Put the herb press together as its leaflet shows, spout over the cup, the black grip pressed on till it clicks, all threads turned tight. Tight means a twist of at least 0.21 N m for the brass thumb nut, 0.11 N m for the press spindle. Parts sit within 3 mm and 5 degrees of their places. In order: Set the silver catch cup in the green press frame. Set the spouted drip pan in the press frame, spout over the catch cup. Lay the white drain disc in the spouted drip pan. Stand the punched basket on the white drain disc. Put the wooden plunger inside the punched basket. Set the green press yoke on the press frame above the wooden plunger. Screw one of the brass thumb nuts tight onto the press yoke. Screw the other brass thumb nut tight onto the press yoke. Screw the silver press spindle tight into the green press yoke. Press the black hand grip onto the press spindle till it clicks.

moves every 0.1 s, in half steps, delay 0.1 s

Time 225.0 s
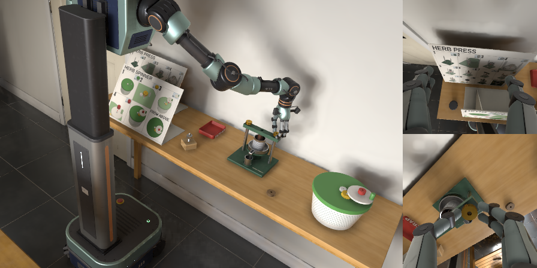C534 R613720598500600499541500409029t500476644i512522646m488523646e541644570 L435673730528587541583500444126t500575645i512426647m488426647e374673663

R498496500502384500500t500501500
R498496498500384500500
R496496499500382498500
R496496499500384500500
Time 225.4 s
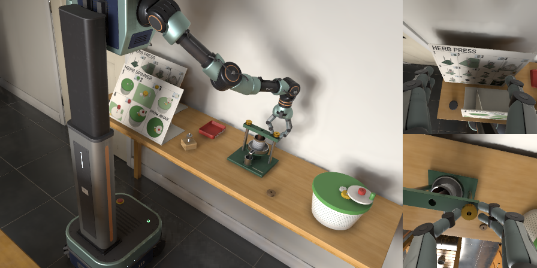C534 R613720598500600500592500460030t500476645i512522646m488523646e541643571 L435673730528587541583500444126t500575645i512426647m488426647e374673663

R498496498500382500500
R498498500500386500500t500502500
R498498500500382500500
R498498498500384500500
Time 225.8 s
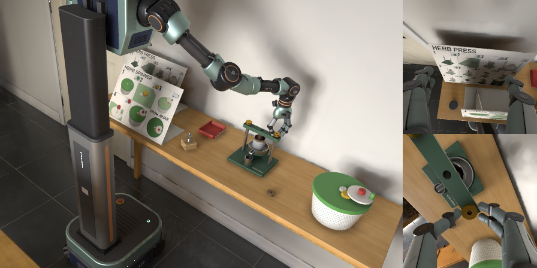C534 R613720598500600500586500551029t500476645i512522646m488523646e541644570 L435673730528587541583500444126t500575645i512426647m488426647e374673663

R498496498502384500500
R498496500502382500500
R496496501500382498500
R496498501500384498500
